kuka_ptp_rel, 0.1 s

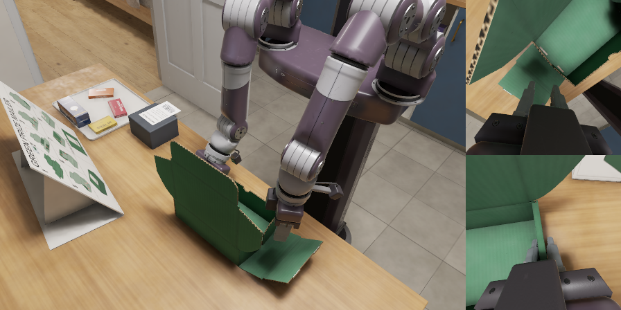R joints -18 44 51 81 30 -32 -14, 488 -114 846, 57 -10 -82, -1 -99 11, 18. L joints -2 43 19 91 9 28 -62, 479 157 944, -1 -8 -100, -83 -56 5, 34. Torso joints 808. Base. Camera 930 385 1617, -56 -47 -68, -66 75 3

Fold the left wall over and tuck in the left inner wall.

R: GRIP(14.5)
L: PTP_REL {A1 3.23, A2 0.48, A3 -0.32, A4 -0.63, A5 2.53, A6 1.52, A7 3.60}
L: GRIP(20.2)
